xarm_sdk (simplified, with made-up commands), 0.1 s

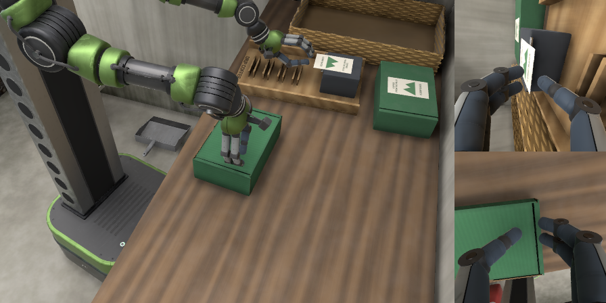R 600 -29 944, 14 -5 -99, 14 -99 7, 21, tips 0 -19 145, 12 19 147, -12 18 147. L 550 456 913, 94 27 -23, -23 -6 -97, 18, tips 0 18 146, 12 -17 147, -12 -17 147. Base. Camera 933 -601 1687, -36 56 -74, 84 54 0
right.set_servo_cartesian([599.6, -29.0, 944.4, 176.0, -7.6, 8.6])
right.set_gripper_position(141)
right.move_thumb(0.0, -19.5, 145.4)
right.move_index(11.5, 18.6, 146.8)
right.move_middle(-11.5, 18.4, 146.8)
left.set_servo_cartesian([550.4, 455.6, 913.5, -103.5, 0.0, -74.1])
left.set_gripper_position(122)
left.move_thumb(0.0, 18.3, 145.6)
left.move_index(11.5, -16.7, 146.9)
left.move_middle(-11.5, -17.0, 146.8)
base.move(0.0, 0.0, 0.0)

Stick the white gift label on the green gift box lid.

right.set_servo_cartesian([599.6, -28.7, 944.3, 176.0, -7.6, 8.7])
right.set_gripper_position(144)
right.move_thumb(0.0, -19.2, 145.4)
right.move_index(11.5, 19.2, 147.0)
right.move_middle(-11.5, 18.8, 146.9)
left.set_servo_cartesian([571.5, 461.8, 904.9, -100.4, -0.1, -74.1])
left.set_gripper_position(85)
left.move_thumb(0.0, 14.3, 144.6)
left.move_index(11.5, -12.6, 145.9)
left.move_middle(-11.5, -13.0, 145.8)
base.move(0.0, 0.1, 0.0)
